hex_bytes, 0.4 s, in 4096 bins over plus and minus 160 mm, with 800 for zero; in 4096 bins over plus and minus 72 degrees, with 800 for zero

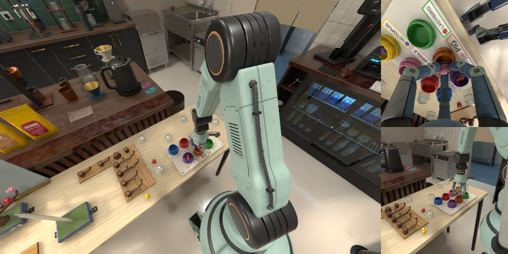R 49 673 397, 0 100 0, -53 0 -85, 21, tips 0 -19 147, 17 10 146, -15 9 147. Base. Camera 754, 0 78 62, 100 0 0

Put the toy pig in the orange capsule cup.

7ED8068ED800800800F45800800800800800800800800800800800800
